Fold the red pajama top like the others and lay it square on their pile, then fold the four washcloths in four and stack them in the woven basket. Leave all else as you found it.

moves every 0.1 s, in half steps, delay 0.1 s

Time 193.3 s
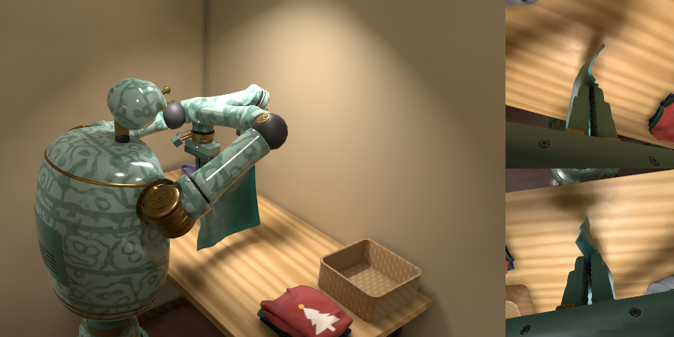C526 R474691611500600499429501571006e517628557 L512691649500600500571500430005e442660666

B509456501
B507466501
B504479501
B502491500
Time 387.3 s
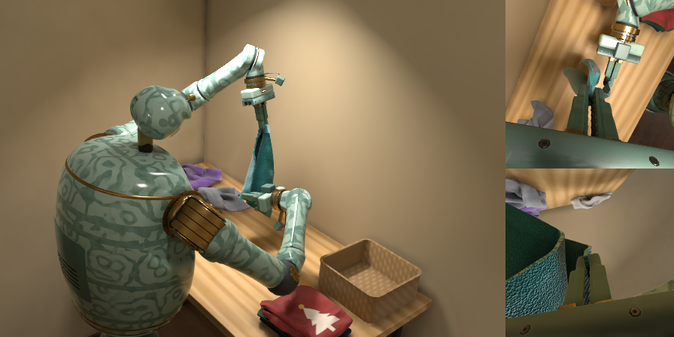C526 R506715635426527561436499423003e531722533 L517659646524596483438502421006e448651661

hold
R501498497 L497500499500496500500
R502496496499500498500 L496500501499492503500
R503496493498500497500 L494500502499488503500
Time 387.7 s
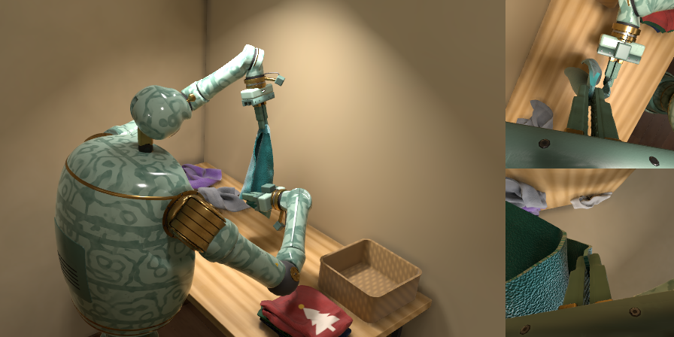C526 R506715635426527561436499423003e531722533 L517659646524596483440501420006e447651661

R503494493497502495500 L494498502498484501500
R504492492497502495500 L494498502498482501500
R503492491497500495500 L494500502497482502500
R505494489495500493500 L494500502497480502500
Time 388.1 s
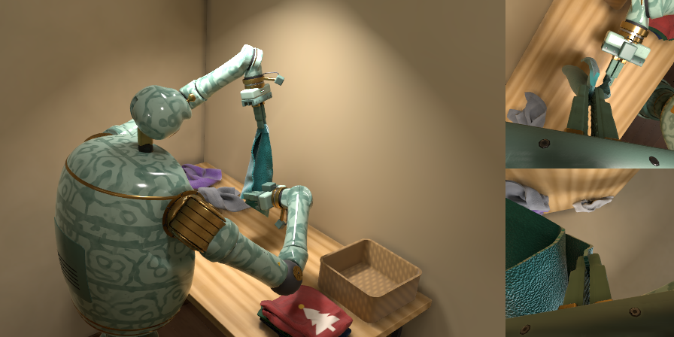C526 R507714633427531561435500424003e533720532 L516659646524596485450499413006e446650662

R507492488495502493500 L492500503497478502500
R505490487495502493500 L489500502497476502500
R507490486494500492500 L489502502497472502500
R509490484492500491500 L491502504496470505500
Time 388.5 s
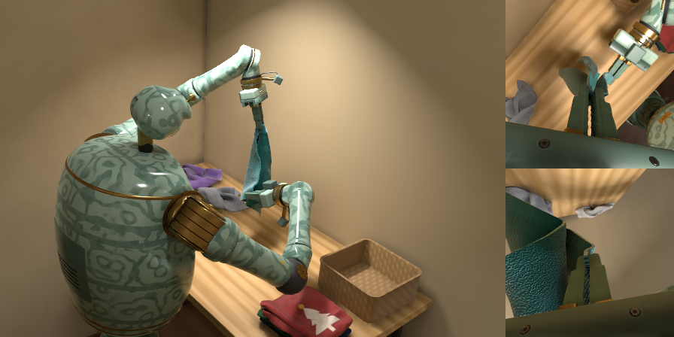C526 R509712631430537561434500424003e535718530 L514659647525596487467496406006e443649664

R508488483492502491500 L488502503496470505500
R509486482494502492500 L486502505495468503500
R508484480493502490500 L486504505495466503500
R510482479490502490500 L485504503495464503500
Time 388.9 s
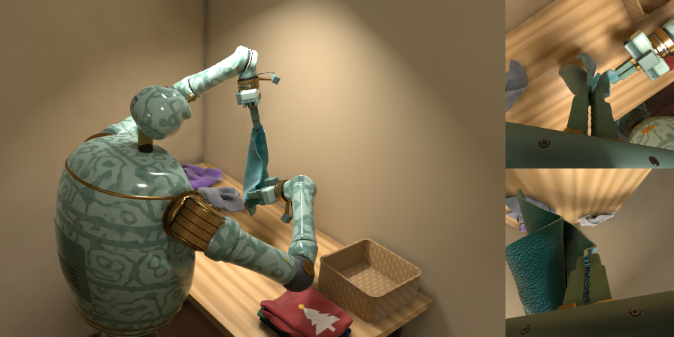C526 R511709627433545560433500425003e539714528 L512660648525596490491492401006e440648666

R510484476490502490500 L483504504495464503500
R510482476490502490500 L482506505497464502500
R512480475489502488500 L482508505497464502500
R512480475489502488500 L481508504497466502500
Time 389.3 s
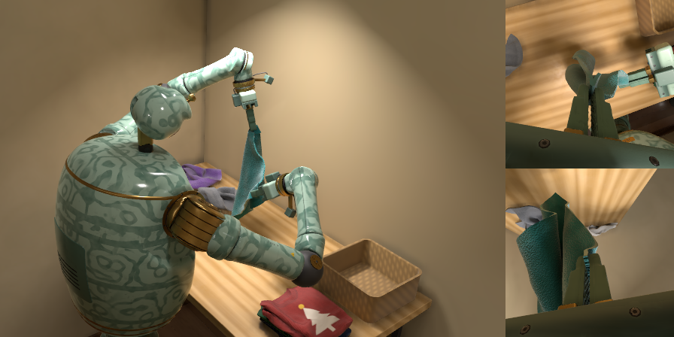C526 R513706622439555557432500427003e544708525 L509662649525597494519489402006e435646668

R511480473488502489500 L481508504498466501500
R508478473487502487500 L481510504498464501500
R509478474488502486500 L478510503498464501500
R508478476489502488500 L478512503498464501500
